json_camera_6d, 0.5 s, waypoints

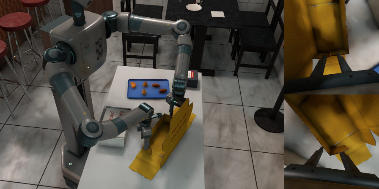R 15 276 1654, -1 74 68, 22 66 -72, 72. L 203 139 1757, -1 73 68, -84 -38 39, 46. Base. Camera 1371, 0 -74 -67
{"right": {"position": [0.015, 0.276, 1.654], "rotation": [0.976, -0.142, 0.164, 0.217, 0.661, -0.718], "gripper": 0.072}, "left": {"position": [0.203, 0.139, 1.757], "rotation": [-0.540, 0.571, -0.619, -0.842, -0.375, 0.388], "gripper": 0.046}, "base": [0.000, 0.000, 0.000]}

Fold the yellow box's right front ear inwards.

{"right": {"position": [0.035, 0.263, 1.670], "rotation": [0.770, -0.425, 0.475, 0.638, 0.524, -0.565], "gripper": 0.043}, "left": {"position": [0.203, 0.148, 1.764], "rotation": [-0.539, 0.568, -0.622, -0.842, -0.369, 0.393], "gripper": 0.047}, "base": [0.000, 0.000, 0.000]}
